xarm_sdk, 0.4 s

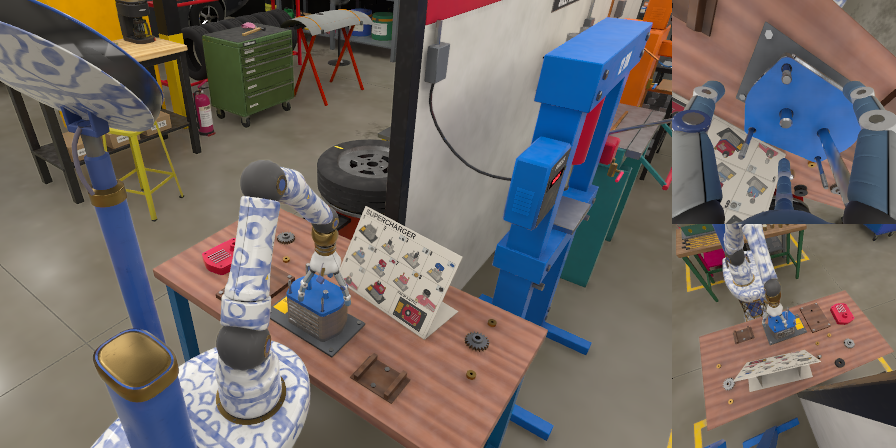R 463 103 158, 0 -1 -100, 1 100 -1, 141, tips 0 -79 147, 68 39 147, -68 39 147. Base. Camera -384 -585 1124, 66 51 -55, 61 -79 0
arm.set_servo_cartesian([463.0, 102.8, 158.2, -179.3, 0.1, 179.7])
arm.set_gripper_position(845)
arm.move_thumb(0.0, -79.0, 147.2)
arm.move_index(68.1, 39.4, 147.0)
arm.move_middle(-67.6, 39.3, 146.8)
base.move(0.0, 0.0, 0.0)

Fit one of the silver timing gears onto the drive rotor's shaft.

arm.set_servo_cartesian([416.0, 91.3, 203.8, -179.3, 0.1, 179.7])
arm.set_gripper_position(647)
arm.move_thumb(0.0, -65.0, 147.1)
arm.move_index(51.5, 29.7, 146.9)
arm.move_middle(-50.4, 29.1, 146.7)
base.move(-0.1, 0.0, 0.0)
